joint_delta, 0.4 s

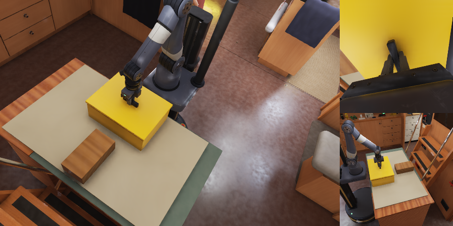R joints 10 16 119 0 46 80, 344 -49 166, 0 0 -100, -100 0 0, 18. Torso joints 553. Base. Camera 985 354 1191, -56 -16 -81, -52 83 19

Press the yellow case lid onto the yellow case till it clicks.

R499501497500502501491 B500500500
